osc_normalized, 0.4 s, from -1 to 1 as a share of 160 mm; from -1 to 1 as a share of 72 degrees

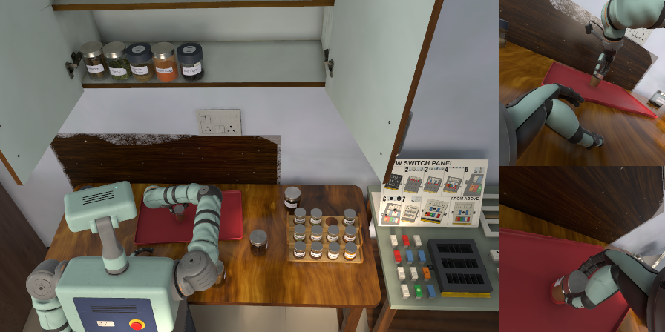R 574 -55 786, 1 0 -100, 67 -74 1, 39, tips 13 11 104, 17 62 105, 3 63 105. L 346 33 748, 24 -91 -34, -97 -26 0, 66, tips 13 0 104, 18 -78 105, 4 -79 105. Base. Camera -562 -459 2267, 68 5 -73, 3 -100 -4

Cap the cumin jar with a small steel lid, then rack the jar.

[-0.002, 0.001, 0.294, 0.000, 0.001, 0.250, 0.40, 0.003, 0.020, -0.007, 0.002, -0.012, -0.005, -0.001, -0.006, -0.001, 0.000, 0.002, 0.000, 0.000, 0.000, 0.000, -0.65, 0.000, 0.000, 0.000, 0.000, 0.000, 0.000, 0.000, 0.000, 0.000, 0.000, 0.000, 0.000]
